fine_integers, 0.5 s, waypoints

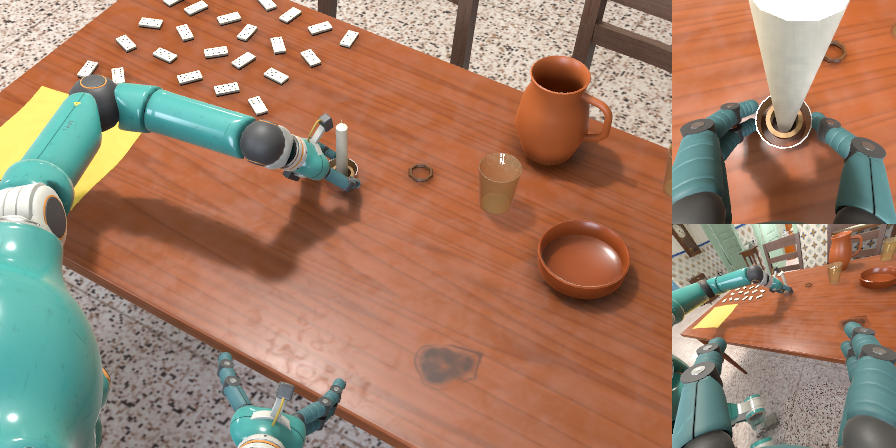R 402 -99 243, 28 90 -34, 90 -37 -24, 126, tips 0 -75 146, 12 74 147, -12 74 147. L 598 460 31, 60 33 -72, 46 -89 -2, 56, tips 0 37 145, 12 -36 146, -12 -36 146. Camera 314 -916 1427, 13 66 -74, 98 -21 -1
40249,-9876,24278,-18158,-9992,-10559,12610,0,-7487,14559,1151,7361,14675,-1152,7361,14675,59755,45984,3106,-26697,-6413,-10605,5569,0,3674,14528,1151,-3582,14632,-1152,-3629,14629

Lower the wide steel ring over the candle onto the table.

40250,-9892,24296,-18156,-9989,-10568,12610,0,-7487,14559,1152,7361,14675,-1151,7361,14675,59794,45965,2230,-26699,-6416,-10608,4099,0,3037,14381,1152,-3115,14577,-1151,-3153,14570
